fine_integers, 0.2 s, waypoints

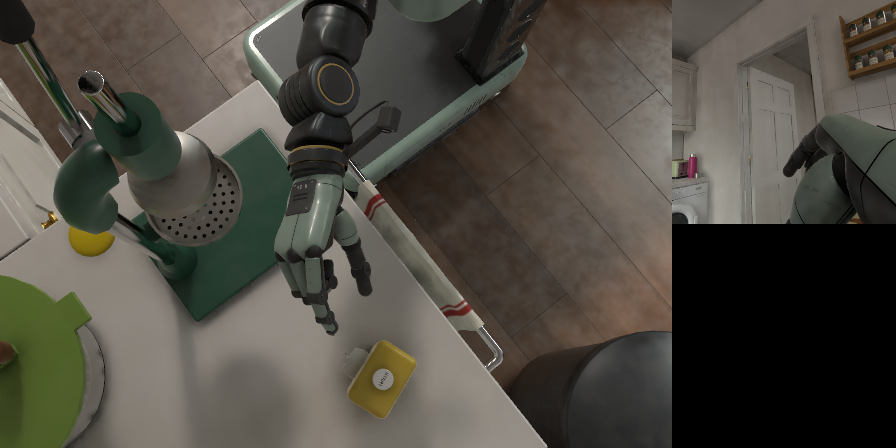R 506 496 1097, 21 86 -46, 74 17 65, 39, tips 15 10 125, 15 83 126, 6 44 74, -10 40 67. Camera 549 543 1835, -11 -16 -98, -80 61 -1
50605,49592,109695,-11739,-21855,-14546,3863,1531,987,12463,1486,8327,12550,608,4374,7447,-1010,4027,6651

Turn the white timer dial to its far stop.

50070,48539,103247,-13266,-22933,-11722,3877,1535,979,12462,1461,8308,12546,609,4375,7479,-1011,4061,6636
